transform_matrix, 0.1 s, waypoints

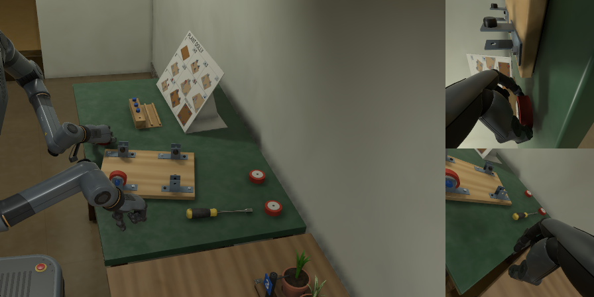R 492 -371 945, 1 0 -100, 87 50 1, 14, tips 17 25 124, 25 67 125, 6 44 75, -13 40 67. L 431 240 820, 11 79 -61, -99 4 -12, 34, tips 13 -10 123, 26 -78 125, 6 -44 72, -13 -41 64. Base. Camera 428 -1487 2022, 22 78 -58, 97 -21 9
right matrix: -0.498 0.867 0.006 0.492 0.867 0.498 0.002 -0.371 -0.001 0.006 -1.000 0.945; gripper: 0.014; thumb: 0.017 0.025 0.124; index: 0.025 0.067 0.125; middle: 0.006 0.044 0.075; ring: -0.013 0.040 0.067
left matrix: 0.073 -0.992 0.106 0.431 -0.618 0.038 0.785 0.240 -0.783 -0.123 -0.610 0.820; gripper: 0.034; thumb: 0.013 -0.010 0.123; index: 0.026 -0.078 0.125; middle: 0.006 -0.044 0.072; ring: -0.013 -0.041 0.064
base: 0.000 0.000 0.000

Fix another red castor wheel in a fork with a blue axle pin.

right matrix: -0.495 0.869 0.004 0.492 0.869 0.495 0.005 -0.372 0.002 0.006 -1.000 0.944; gripper: 0.013; middle: 0.006 0.044 0.074
left matrix: 0.076 -0.992 0.104 0.431 -0.621 0.035 0.783 0.240 -0.780 -0.125 -0.613 0.825; gripper: 0.020; thumb: 0.021 -0.055 0.111; index: 0.022 -0.036 0.109; middle: 0.006 -0.044 0.070; ring: -0.013 -0.041 0.062
